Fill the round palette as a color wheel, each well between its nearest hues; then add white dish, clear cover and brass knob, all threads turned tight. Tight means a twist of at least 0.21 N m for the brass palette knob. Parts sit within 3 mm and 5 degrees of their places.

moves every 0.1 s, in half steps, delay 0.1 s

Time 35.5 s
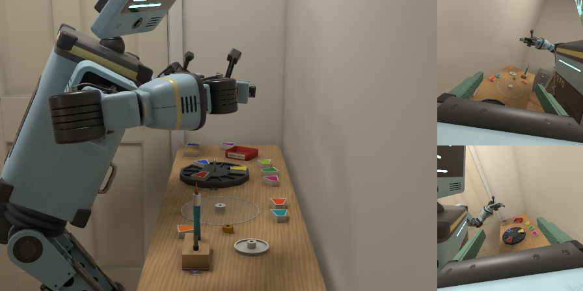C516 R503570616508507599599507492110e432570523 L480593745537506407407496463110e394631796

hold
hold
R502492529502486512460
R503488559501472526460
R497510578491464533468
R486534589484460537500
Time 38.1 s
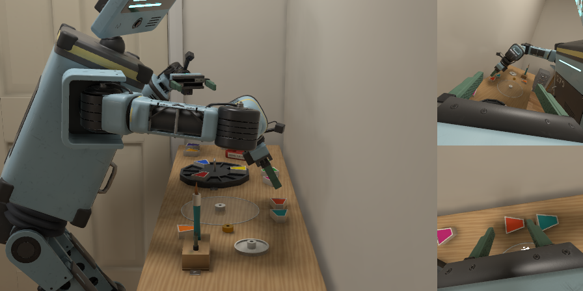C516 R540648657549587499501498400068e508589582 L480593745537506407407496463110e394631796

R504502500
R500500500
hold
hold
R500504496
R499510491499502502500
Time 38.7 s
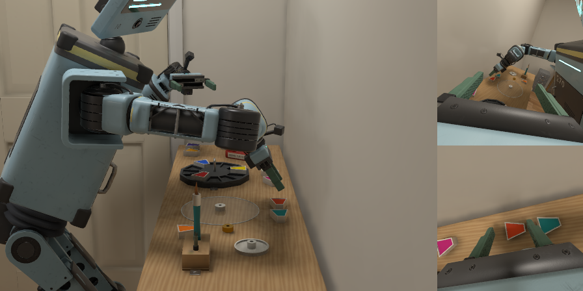C516 R542649657553585498496500400068e508590583 L480593745537506407407496463110e394631796

R499516491499504502500
R500520494
R500528496
R499536497
R500534500
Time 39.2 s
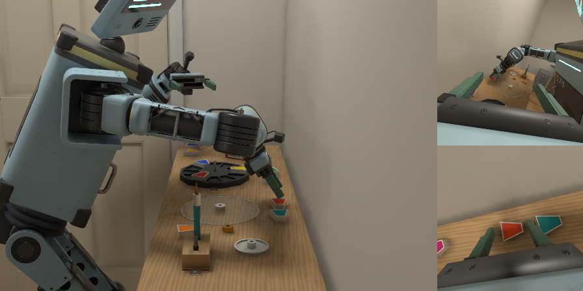C516 R541655655553585497494500400068e507592582 L480593745537506407407496463110e394631796

R500530500
R500522500
R498516499
R500508500
hold
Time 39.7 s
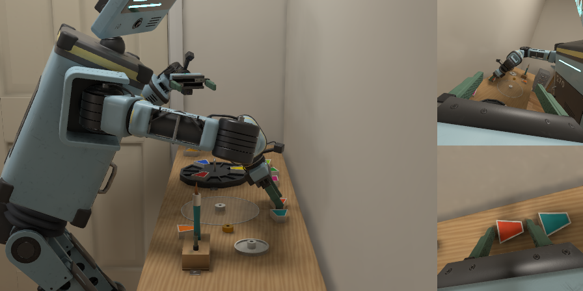C516 R541662655553585496494499400068e507597583 L480593744537506407407496463110e394631796

R499500502
R499500502502500501470
hold
hold
hold
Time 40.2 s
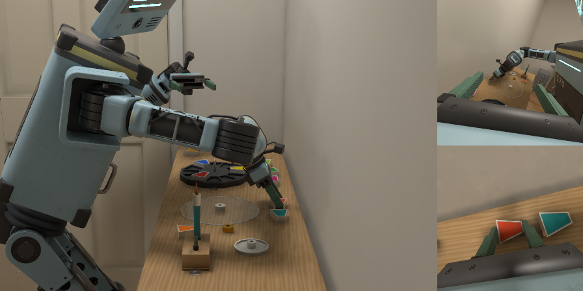C516 R541662655552585497494500400051e507597582 L480593744537506407407496463110e394631796

hold
hold
R500488500e502486501
R497476503498496499500
R485464522498476499500
R471460542500452500500
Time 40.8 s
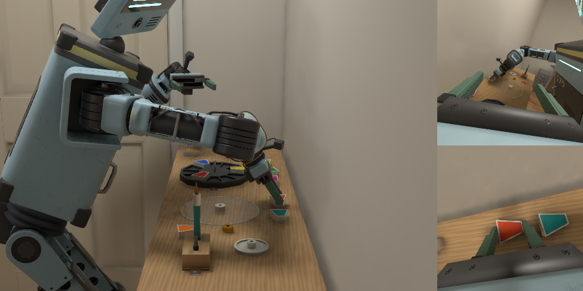C516 R541658656553585498498500400051e507595582 L480593744537506407407496463110e394631796

R462462554500432500500
R456474558500418500500e497474481
R453480559500414500500e497474481
R455484555500414500500e497478486
R455488553501412503500e498480493
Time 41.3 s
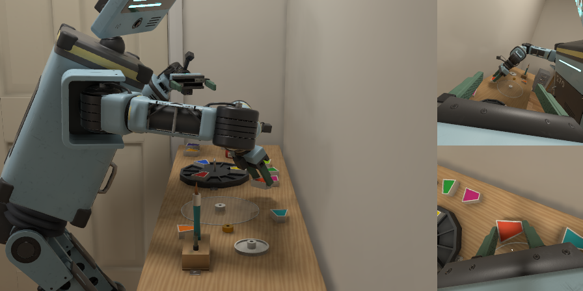C516 R530650671541585533563499422051e507588579 L480593744537506407407496463110e394631796

R454492551501412503500e502476505
R459492544500420500500e506470517
R461494538500426500500e508478524
R462496537500428500500
R465496536501430498500
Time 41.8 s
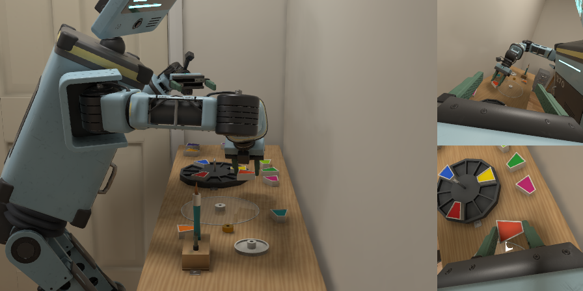C516 R518648684506585552599501488051e508582581 L480593745537506407407496463110e394631796

R463496535500428500500
R460498536500424500500e510536551
R458500537500418500500
R455500538500414500500
R454500540501414498500
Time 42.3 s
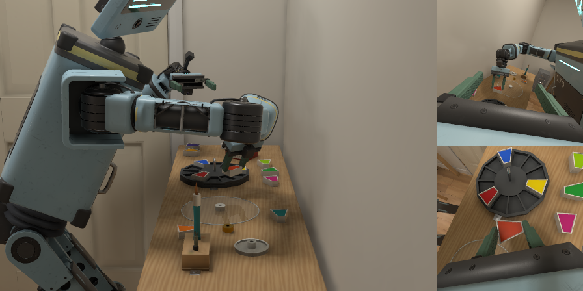C516 R507647694469585543582501557051e510588594 L480593744537507407407496463110e394631796

R454504540501414498500
R456506541499414497500
R459510538498422499500
R465512534500434500500
R477512521501456498500
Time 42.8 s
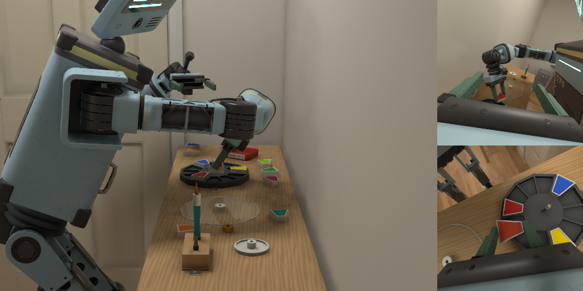C516 R495649705447584509518500598051e508593623 L480593745537506407407496463110e394631796

R490512509501476498500
R497508503500490500500
hold
R500500500
hold
hold
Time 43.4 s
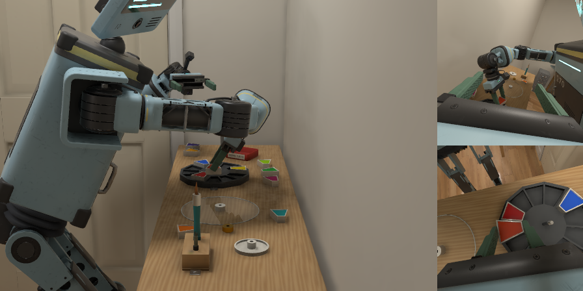C516 R493651708447585501501500600051e505595633 L480593745537506407407496463110e394631796

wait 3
R502508501
R501518503500502500500
R500522504
R501520503
R502518501
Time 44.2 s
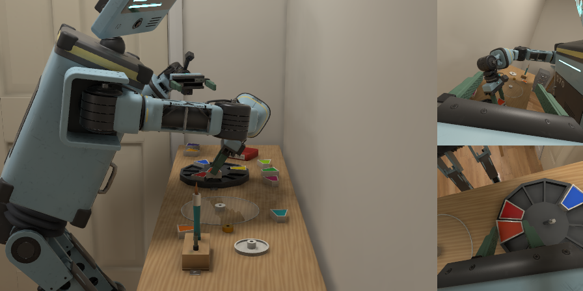C516 R493654708446584501502500600051e505596634 L480593745537506407407496463110e394631796

R500514500
R500514500
R500514500
R500508500
hold
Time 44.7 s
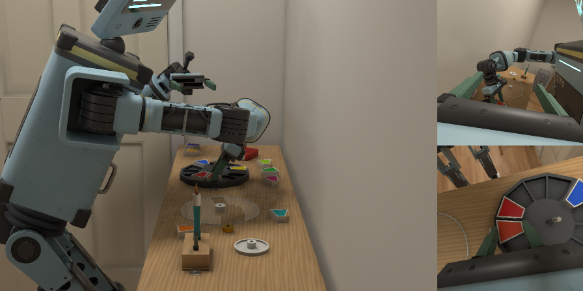C516 R493658708446584501502500600051e504599634 L480593744537506407407496463110e394631796

hold
R500502500500500500517
hold
hold
hold
R500500500
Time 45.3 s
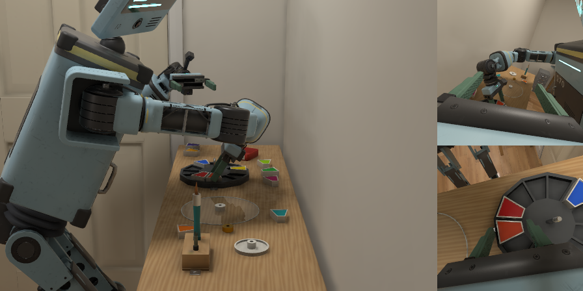C516 R493659708446584501502500600068e504599634 L480593744537506407407496463110e394631796

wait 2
R500488500
R501476498500504500500e507480492
R511462487501522503500
R523456475501544503500
R533462470503566503500
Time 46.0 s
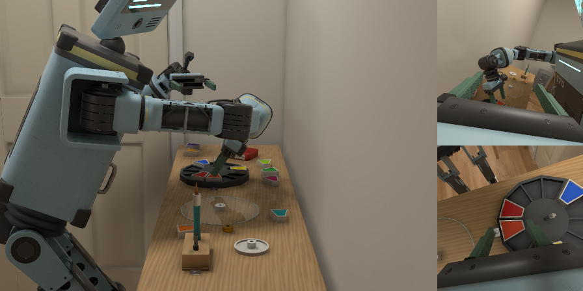C516 R495652706446584508514500599068e506596631 L480593745537506407407496463110e394631796

R537474472502580505500
R543484474504586506500
R549488480504588506500e505484401
R553492486505586504500e499476416
R554494489505586504500
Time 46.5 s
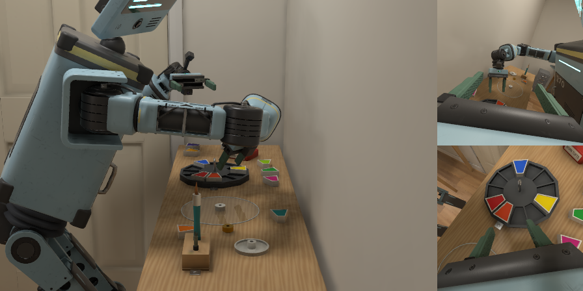C516 R507647699465582546579500561068e511592602 L480593744537506407407496463110e394631796

R549498496506578502500e497466458
R545502500506568502500e499458480
R542502502504562501500e500456496
R542502503504558501500e501460509
R538504508504556501500
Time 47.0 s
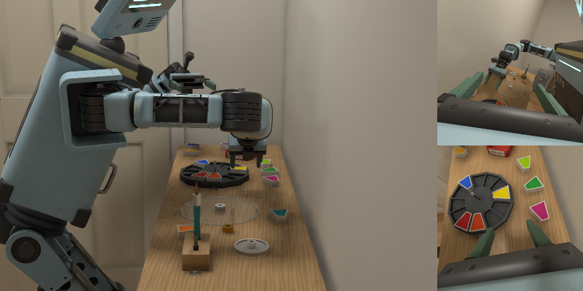C516 R520646699502579561600500497068e510582592 L480593745537506407407496463110e394631796

R537506510503556499500
R540504513503560499500
R544506515505566498500
R546506520505572498500e503536553
R550508526506580496500e501532580
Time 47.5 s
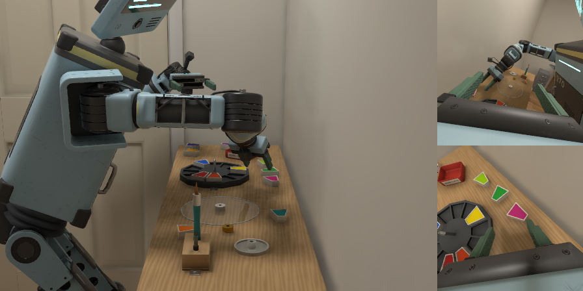C516 R531648702536577552582500443068e511584598 L480593744537506407407496463110e394631796

R548510530504582495500e496532593
R542514529504576495500e488532601
R532512523501560496500e485524587
R516512513501538498500e488516558
R507508505501520498500
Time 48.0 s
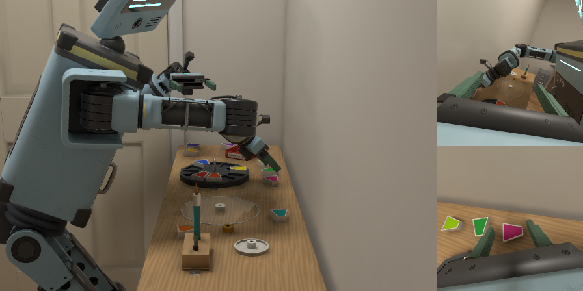C516 R542652708563574521531500405068e509592621 L480593745537506407407496463110e394631796

R502504501
hold
hold
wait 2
R503516499500504500500
R504532500500506500500
